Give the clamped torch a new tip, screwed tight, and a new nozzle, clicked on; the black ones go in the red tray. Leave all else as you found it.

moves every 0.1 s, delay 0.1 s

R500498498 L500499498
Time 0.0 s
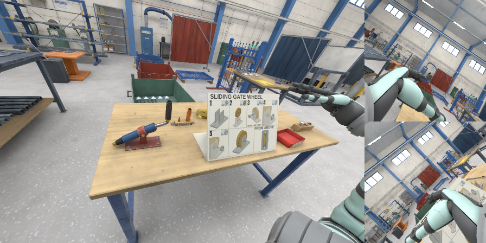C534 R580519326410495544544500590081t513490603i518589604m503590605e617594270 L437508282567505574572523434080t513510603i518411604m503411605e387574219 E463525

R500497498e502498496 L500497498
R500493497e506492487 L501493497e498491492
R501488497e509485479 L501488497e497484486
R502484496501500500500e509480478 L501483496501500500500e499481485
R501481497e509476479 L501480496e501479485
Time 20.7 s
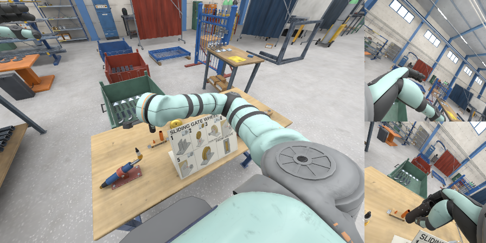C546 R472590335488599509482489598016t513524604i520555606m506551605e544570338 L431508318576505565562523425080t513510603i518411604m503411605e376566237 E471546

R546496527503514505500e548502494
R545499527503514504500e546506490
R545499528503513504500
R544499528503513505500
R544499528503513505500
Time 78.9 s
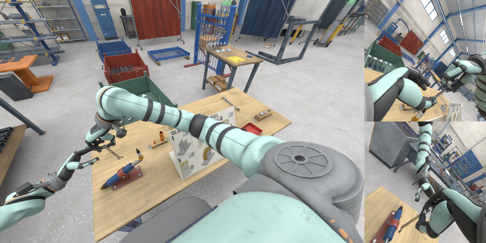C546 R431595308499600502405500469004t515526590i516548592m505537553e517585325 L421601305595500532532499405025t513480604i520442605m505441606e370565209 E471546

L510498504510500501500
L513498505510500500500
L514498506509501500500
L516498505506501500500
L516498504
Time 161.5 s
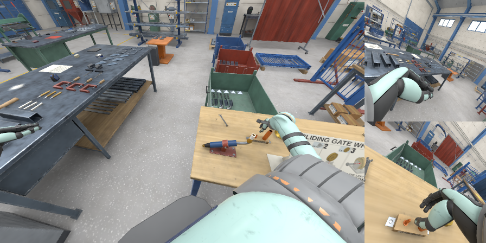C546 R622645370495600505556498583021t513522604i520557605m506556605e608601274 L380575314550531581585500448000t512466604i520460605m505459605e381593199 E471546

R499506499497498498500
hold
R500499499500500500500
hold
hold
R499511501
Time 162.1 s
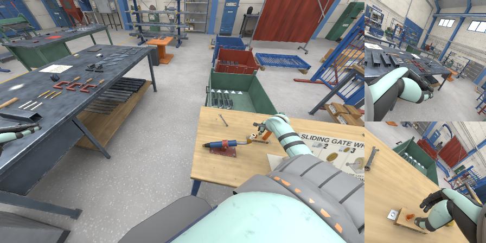C546 R622649370500600500552500585021t513522604i520557605m506556605e607601276 L380575314550531581585500448000t512466604i520460605m505459605e381593199 E471546

R499524503
R499525503
R499521501
R500511499
hold
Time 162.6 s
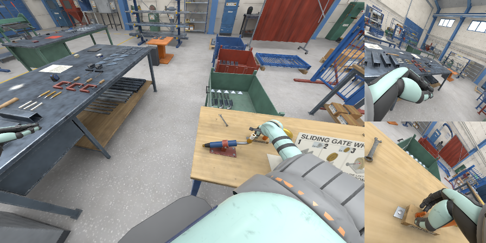C546 R622661371500600500552500585021t513522604i520557605m506556605e604604278 L380575314550531581585500448000t512466604i520460605m505459605e381593199 E471546

R500498499
hold
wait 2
Rt500504500i500496500m500496500
hold
Rt500504500i500495500m500495500
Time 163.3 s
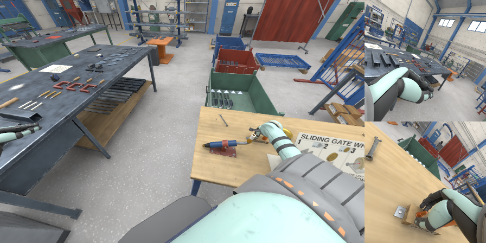C546 R622661371500600500552500585020t513523604i520556605m506555605e603604278 L380575314550531581585500448000t512466604i520460605m505459605e381593199 E471546

Rt500503500i499495500m500495500
Rt500503500i499495500m500495500
Rt500503500i500495500m500495500
Rt500503500i500495500m500495500
Rt499499500i500495500m499500500
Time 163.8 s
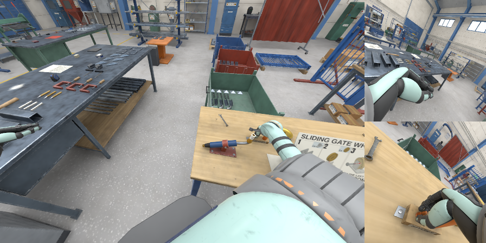C546 R622661371500600500552500585007t513528604i520548605m506548605e603604278 L380575314550531581585500448000t512466604i520460605m505459605e381593199 E471546

R500499499i500495500
Rt500504499i500499499m499497499
Rt501509498i499498498m500494498
Rt500507498m500496498
Rt500507498m500496498
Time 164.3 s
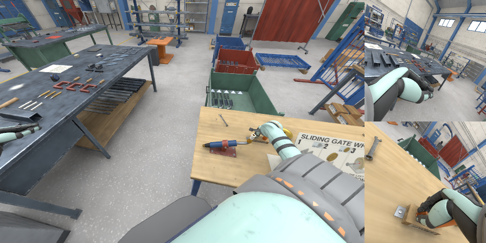C546 R622661371500600500552500585004t513529604i520544605m505546605e603604278 L380575314550531581585500448000t512466604i520460605m505459605e381593199 E471546

hold
hold
hold
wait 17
Rt499507498i500499500m500495498
hold
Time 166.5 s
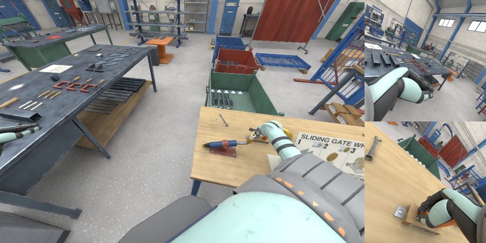C546 R622661371500600500552500585003t513530604i520545605m505546605e603604278 L380575314550531581585500448000t512466604i520460605m505459605e381593199 E471546

hold
R500492499
R500484499
R500476499
R500469499
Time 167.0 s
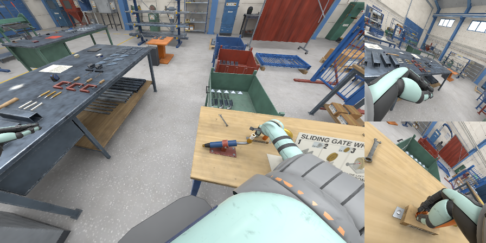C546 R622658371500600500552500585003t513530604i520545605m506547605e604604277 L380575314550531581585500448000t512466604i520460605m505459605e381593199 E471546

R500460499
R500454499500499500500
R497457497500494500500t500507497m499493496
R494465494500490500500t500509497i499498499
R491475491500485500500t500510497i499497499m499492496
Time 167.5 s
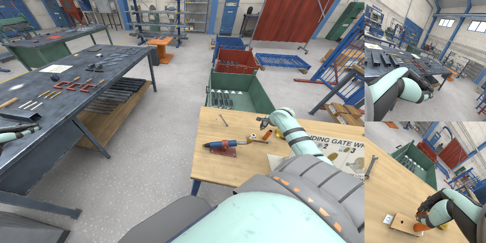C546 R622637370500600500549500587003t513530604i520545605m505547605e610597275 L380575314550531581585500448000t512466604i520460605m505459605e381593199 E471546

R489483489500479500500m500493497
R487485488500476500500
R485486487500474501500
R485486486500473501500
R486486486500473500500
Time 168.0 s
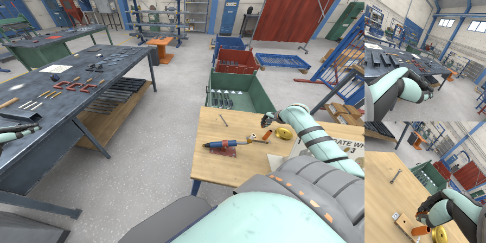C546 R615627365500600500511500599003t513530604i520545605m506547605e616589268 L380575314550531581585500448000t512466604i520460605m505459605e380593199 E471546

R486486486500473500500e505492493
R485487486499473501500e503494496
R485487487499473501500
R485486487500474500500
R485486486500474500500
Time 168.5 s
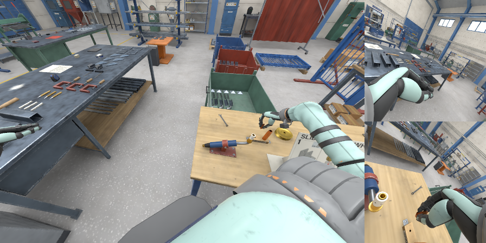C546 R607620357500600500460500592003t513530604i520545605m506547605e619584265 L380575314550531581585500448000t512466604i520460605m505459605e381593199 E471546

R486486486500473501500
R486486487500473501500
R485486487499473500500i500498499m499492496
R485487487499474500500
R486487487500474500500
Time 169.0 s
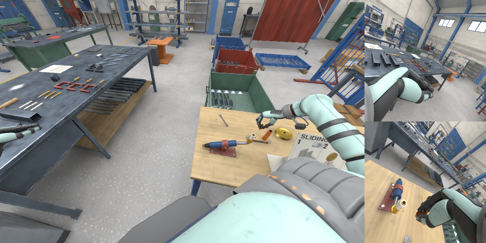C546 R598613350501600501420500560003t513530604i520545605m506547605e622579266 L380575314550531581585500448000t512466604i520460605m505459605e380593199 E471546

R487488488500477501500
R489490490499481501500
R492495493499485500500
R494500495500489500500
R497508497500494500500
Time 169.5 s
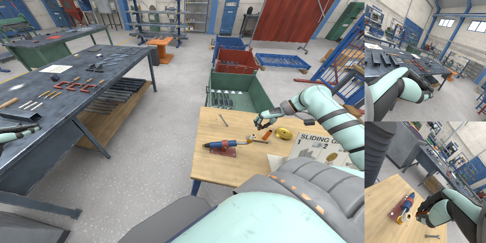C546 R592608344500600500403500524003t513530604i520545605m506546605e623574270 L380575314550531581585500448000t512466604i520460605m505459605e381593199 E471546

R499513498
R499510498
R499503499500500500500e498506500
hold
hold
